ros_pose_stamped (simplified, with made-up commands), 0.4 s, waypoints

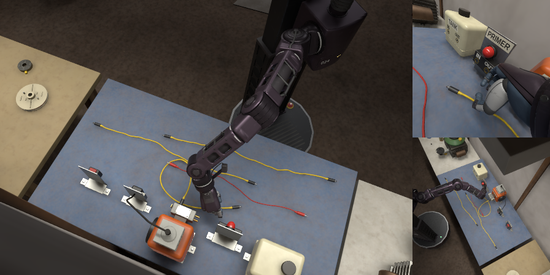R 389 -604 56, 13 33 -93, 93 -37 0, 9, tips 14 24 90, 15 54 91, 6 37 62, -8 34 55, -18 33 50. Base. Camera 586 -791 1197, -36 21 -91, 46 89 2
pose: {position: {x: 0.3892, y: -0.6035, z: 0.0560}, orientation: {x: -0.815, y: -0.550, z: -0.150, w: 0.101}}
gripper: {position: 0.0087}
thumb: {thumb_x: 0.0142, thumb_y: 0.0244, thumb_z: 0.0905}
index: {index_x: 0.0148, index_y: 0.0543, index_z: 0.0915}
middle: {middle_x: 0.0058, middle_y: 0.0371, middle_z: 0.0622}
ring: {ring_x: -0.0082, ring_y: 0.0339, ring_z: 0.0553}
little: {little_x: -0.0177, little_y: 0.0329, little_z: 0.0499}
base: {forward: 0.0000, left: 0.0000, turn_left: 0.000}

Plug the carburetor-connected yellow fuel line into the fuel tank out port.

pose: {position: {x: 0.4019, y: -0.5680, z: 0.0083}, orientation: {x: -0.802, y: -0.547, z: -0.199, w: 0.133}}
gripper: {position: 0.0090}
thumb: {thumb_x: 0.0133, thumb_y: 0.0243, thumb_z: 0.0905}
index: {index_x: 0.0148, index_y: 0.0538, index_z: 0.0914}
middle: {middle_x: 0.0058, middle_y: 0.0372, middle_z: 0.0622}
ring: {ring_x: -0.0082, ring_y: 0.0340, ring_z: 0.0550}
little: {little_x: -0.0171, little_y: 0.0330, little_z: 0.0492}
